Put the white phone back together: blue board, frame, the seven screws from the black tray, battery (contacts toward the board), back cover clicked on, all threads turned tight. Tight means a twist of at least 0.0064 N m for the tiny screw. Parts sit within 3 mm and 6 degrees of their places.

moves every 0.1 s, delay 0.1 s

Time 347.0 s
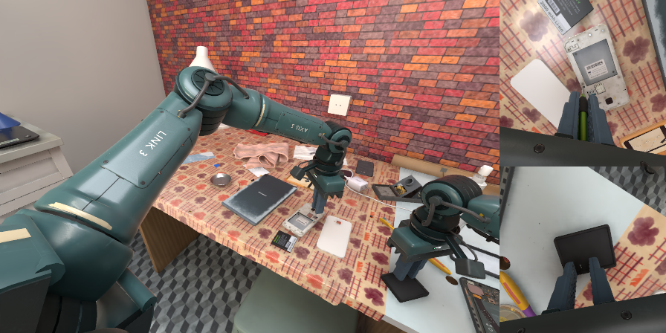C530 R587609319500600498402500483017e611550249 L548601360500600500486500599011e482520336 E535530

R503503499501498500500 L498506500
R501503499500499500500 L500505499
R499504500 L500503500
R499504500 L500501500
R500505500
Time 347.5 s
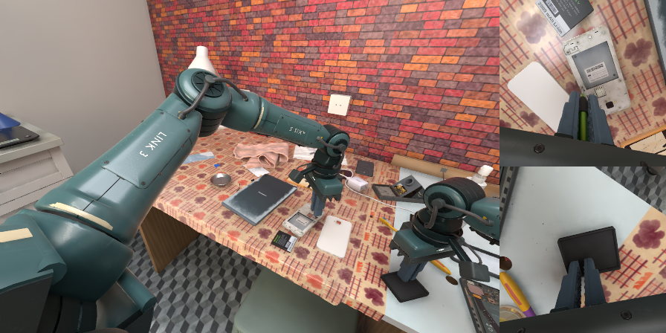C530 R588611319500600498402500481007e611550249 L547603360500600500486500599011e482521336 E535530

R500504500
R500503500
hold
hold
hold
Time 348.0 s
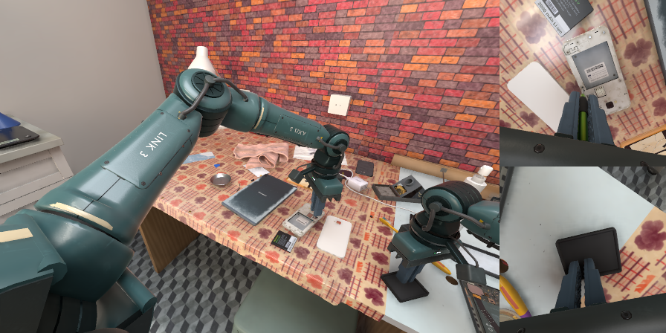C530 R588612319500600498402500481007e611551249 L547603360500600500486500599011e482521336 E535530

hold
R500501500
hold
hold
R500501500500500500497
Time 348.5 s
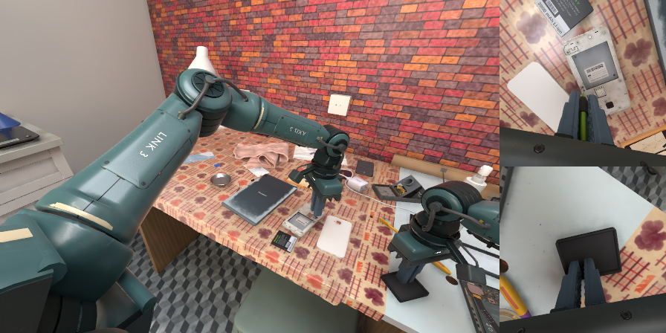C530 R588612319500600498402500481007e611551249 L547603360500600500486500599011e482521336 E535530

hold
hold
hold
hold
hold
R501494497 L500501500
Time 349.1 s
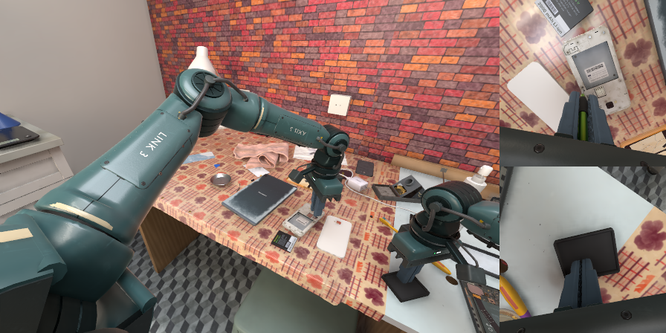C530 R587612319500600498402500481002e611551249 L547603360500600500486500599011e482521336 E535530

R502489494500499500500 L500502500
R503493489500497500500
R504502486500496500500
R503506490
R501506496
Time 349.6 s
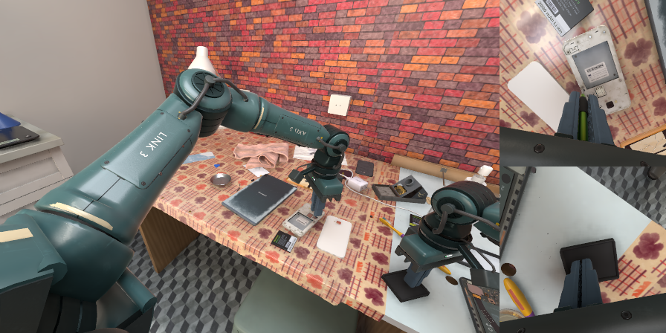C530 R589610315500600498403500477002e614550245 L548603360500600500486500599011e482521336 E535530

R499505500
R500505500
hold
hold
R500501500500500500507 L499503500
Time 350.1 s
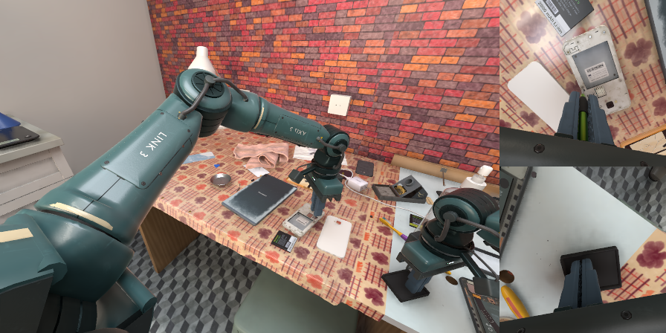C530 R589612314500600499403500477002e614551244 L548603360500600500486500599011e482521336 E535530

L499504500500503500500
R500497500 L499504500500522501500
R500494500499500500511 L499504500500542501500
R500491500 L499504500500553501500e498507503
R500492501 L499504501500555501500
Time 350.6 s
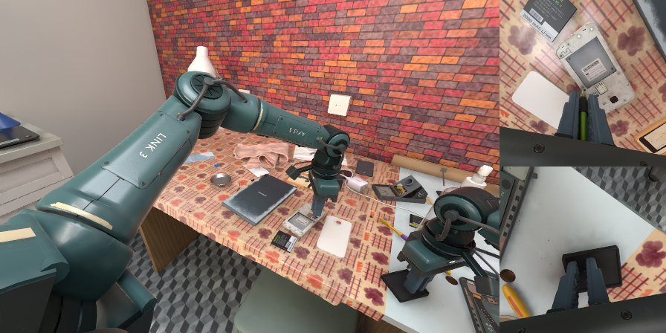C530 R589611314500600498403500477018e614550244 L548603360500600500525500597011e481522337 E535530

L499504501500556501500
L499504501500556501500
R500500500 L499504501501556500500
L499504501501556500500
L499504501501555500500
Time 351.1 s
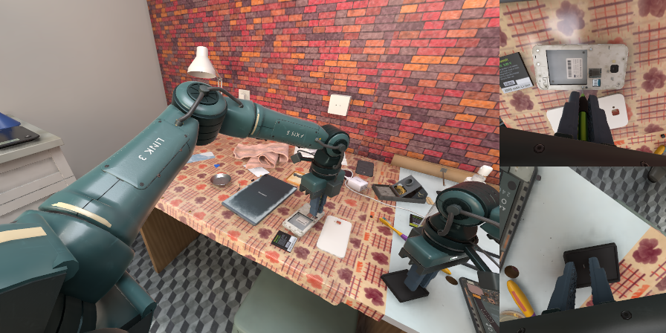C530 R589609314500600498403500477018e615550244 L548603360500600500595500532011e479526339 E535530

L499504501501555501500
L499504501501556501500
L500504501500556501500e499506501
L500504501500555500500e499504501
L500504501500555500500
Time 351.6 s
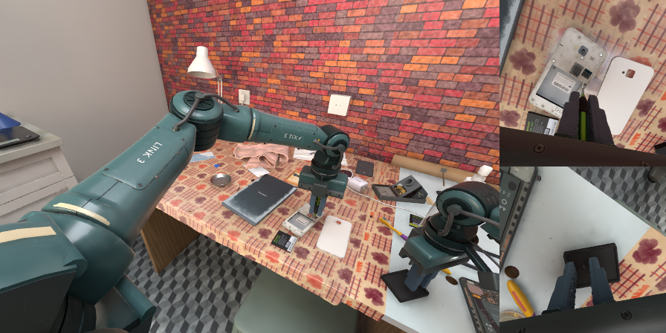C530 R589609314500600498403500477018e615550244 L547603360499600500585500447011e478529340 E535530

L500504501500556500500
L500504500500556500500
L500504500500556500500
L500504500500556500500
L500504500500556500500
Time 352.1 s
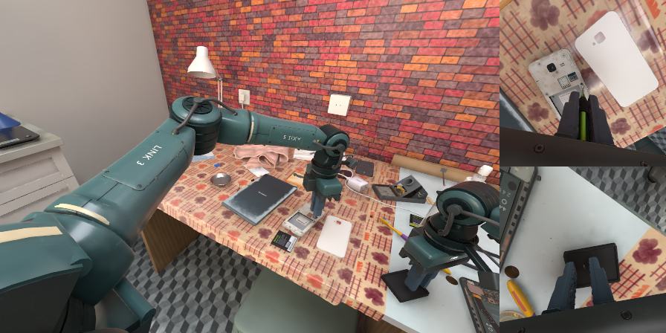C530 R589609314500600498403500477018e615550244 L547603360499600500492500400011e477532340 E535530

L500504500500555500500
L500504500500555500500e499504501
L500504500500556500500e500504501
L500504499500556500500e499504501
L500504499500556500500e499505501
